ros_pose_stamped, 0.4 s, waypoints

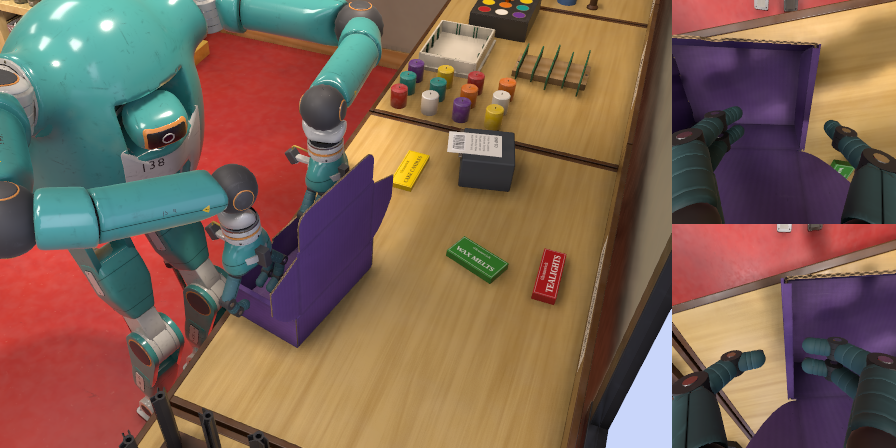R 474 -139 80, 6 2 -100, 0 100 2, 36, tips 0 -27 129, 12 26 131, -12 25 130. L 486 59 117, 4 2 -100, 1 100 2, 90, tips 0 54 145, 12 -53 147, -12 -53 146. Base. Camera 1012 -659 933, -43 59 -68, 82 58 -1
right_pose: {position: {x: 0.4740, y: -0.1394, z: 0.0802}, orientation: {x: -0.001, y: 1.000, z: 0.008, w: 0.030}}
right_gripper: {position: 0.0356}
right_thumb: {thumb_x: 0.0000, thumb_y: -0.0271, thumb_z: 0.1291}
right_index: {index_x: 0.0115, index_y: 0.0258, index_z: 0.1306}
right_middle: {middle_x: -0.0115, middle_y: 0.0255, middle_z: 0.1305}
left_pose: {position: {x: 0.4863, y: 0.0592, z: 0.1171}, orientation: {x: 0.003, y: 1.000, z: 0.009, w: 0.021}}
left_gripper: {position: 0.0900}
left_thumb: {thumb_x: 0.0000, thumb_y: 0.0539, thumb_z: 0.1453}
left_index: {index_x: 0.0115, index_y: -0.0532, index_z: 0.1465}
left_middle: {middle_x: -0.0115, middle_y: -0.0532, middle_z: 0.1465}
base: {forward: 0.0000, left: 0.0000, turn_left: 0.000}

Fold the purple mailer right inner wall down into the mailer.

right_pose: {position: {x: 0.4813, y: -0.1614, z: 0.0782}, orientation: {x: -0.001, y: 1.000, z: -0.005, w: 0.027}}
right_gripper: {position: 0.0359}
right_thumb: {thumb_x: 0.0000, thumb_y: -0.0278, thumb_z: 0.1292}
right_index: {index_x: 0.0115, index_y: 0.0256, index_z: 0.1307}
right_middle: {middle_x: -0.0115, middle_y: 0.0245, middle_z: 0.1294}
left_pose: {position: {x: 0.4863, y: 0.0591, z: 0.1155}, orientation: {x: 0.003, y: 1.000, z: 0.009, w: 0.019}}
left_gripper: {position: 0.0897}
left_thumb: {thumb_x: 0.0000, thumb_y: 0.0538, thumb_z: 0.1455}
left_index: {index_x: 0.0115, index_y: -0.0527, index_z: 0.1464}
left_middle: {middle_x: -0.0115, middle_y: -0.0527, middle_z: 0.1466}
base: {forward: 0.0001, left: 0.0000, turn_left: 0.000}
